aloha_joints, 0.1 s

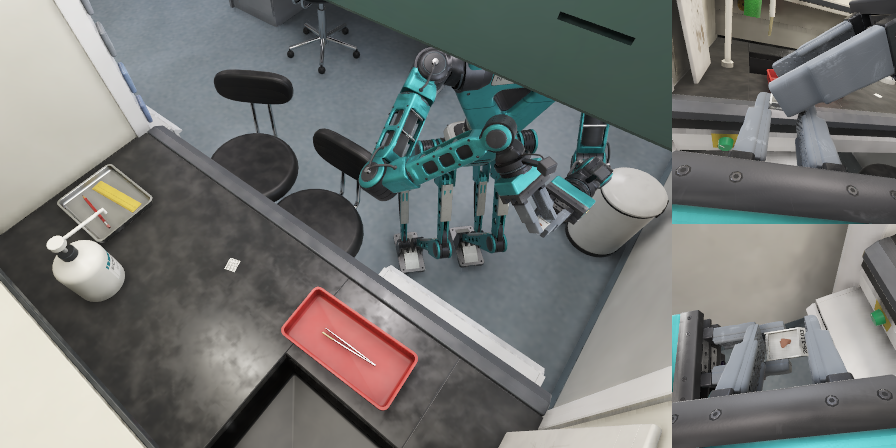R joints 61 33 -38 124 -124 91 31, 481 -80 180, 62 44 -65, 57 -82 0, 39. L joints 24 7 -31 119 -140 44 -10, 475 -70 152, 57 -82 0, -82 -57 1, 27. Torso joints 121. Camera 896 -533 926, -53 3 -85, 11 99 -3
[0.427, 0.130, -0.546, 2.069, -2.438, 0.775, -0.168, 0.29, 1.072, 0.578, -0.656, 2.156, -2.165, 1.592, 0.536, 0.42, 0.121]

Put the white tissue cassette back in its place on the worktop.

[0.427, 0.130, -0.546, 2.070, -2.438, 0.775, -0.168, 0.43, 1.072, 0.578, -0.657, 2.157, -2.167, 1.593, 0.537, 0.39, 0.121]
